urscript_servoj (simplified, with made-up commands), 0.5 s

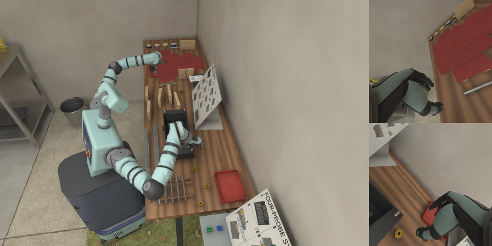R joints 103 104 -54 120 121 -109 97, 490 -352 1051, 0 0 -100, 94 -34 0, 31, tips 13 9 104, 13 69 105, 5 37 62. L joints 121 79 -93 74 126 -138 155, 594 473 1016, -1 -1 -100, 2 -100 1, 38, tips 12 -15 104, 18 -65 105, 4 -65 105. Torso joints 124. Base. Camera 83 -995 2026, 33 62 -72, 88 -47 0
right: servoj([1.7933, 1.8178, -0.9461, 2.0926, 2.1199, -1.9026, 1.6938])
right: rq_move(158)
right: set_thumb([0.013, 0.009, 0.104])
right: set_index([0.013, 0.069, 0.105])
right: set_middle([0.005, 0.037, 0.062])
left: servoj([2.1192, 1.3821, -1.6237, 1.2906, 2.2052, -2.4018, 2.7039])
left: rq_move(136)
left: set_thumb([0.012, -0.015, 0.104])
left: set_index([0.018, -0.065, 0.105])
left: set_middle([0.004, -0.065, 0.105])
set_torso([0.124])
set_base([0.000, 0.000, 0.0000])

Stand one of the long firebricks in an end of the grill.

right: servoj([1.7973, 1.8182, -0.9449, 2.0944, 2.1245, -1.9086, 1.6985])
right: rq_move(157)
right: set_thumb([0.013, 0.010, 0.104])
left: servoj([2.1619, 1.2542, -1.7783, 1.0316, 2.2815, -2.4014, 2.7708])
left: rq_move(135)
left: set_thumb([0.012, -0.014, 0.104])
left: set_middle([0.004, -0.064, 0.105])
set_base([0.000, 0.000, 0.0005])
